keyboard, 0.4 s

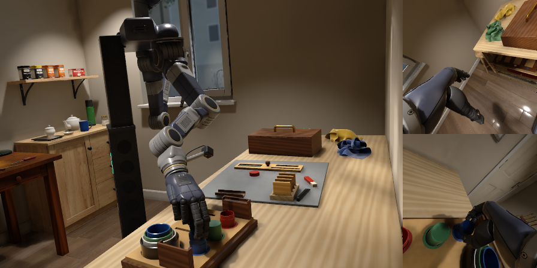R -41 355 717, 5 99 -16, 37 -16 -91, 32, tips 14 22 124, 24 70 125, 5 70 125, -10 42 56, -22 42 51. L -77 167 1907, 0 100 0, -84 0 -54, 96, tips 15 12 123, 21 -106 124, 4 -106 125, -13 -107 122, -28 -104 102. Base. Camera 432, -2 18 98, 100 9 0

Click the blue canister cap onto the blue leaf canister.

R> f4 s1 i7 j2 x15
